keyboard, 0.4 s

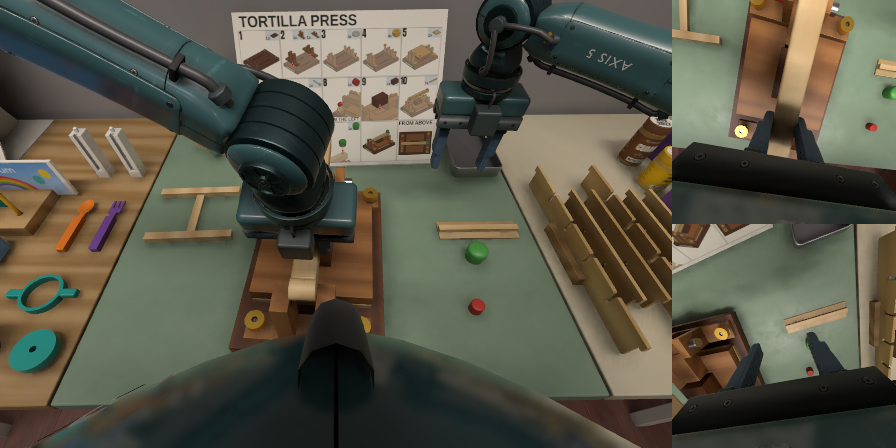R 197 347 414, 0 100 0, 100 0 -6, 62. L -35 341 243, 1 96 26, 100 0 -6, 29. Base. Head 0 51. Camera 501, 0 78 63, 100 0 0

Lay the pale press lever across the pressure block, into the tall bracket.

L> a1 f6 s1 x29
